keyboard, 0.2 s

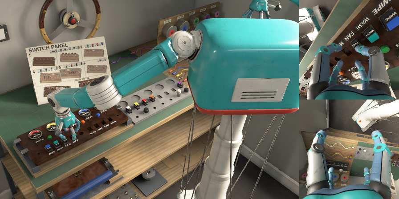R 539 639 1438, 0 100 0, -100 0 -9, 126, tips 0 -73 123, 72 0 123, 0 72 123, -72 0 123. L -294 1014 1021, 9 99 8, -75 12 -65, 47, tips 0 29 123, 32 0 124, 0 -31 123, -31 0 123. Base. Camera 1111, 4 62 79, 100 -6 0

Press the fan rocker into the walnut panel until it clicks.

R> d6 f1 s1 L> f8 z11 thumb 0 1 0
